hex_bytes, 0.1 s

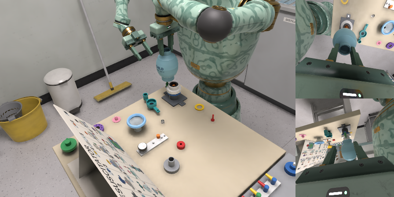R -68 567 1017, 50 54 -68, 81 -1 59, 54. L 28 481 890, 0 100 0, -81 0 -59, 36. Base. Camera 712, -6 63 77, 100 10 0

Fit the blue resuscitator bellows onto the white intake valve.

80080080080080080081D84D7FB805800800800C37800800800
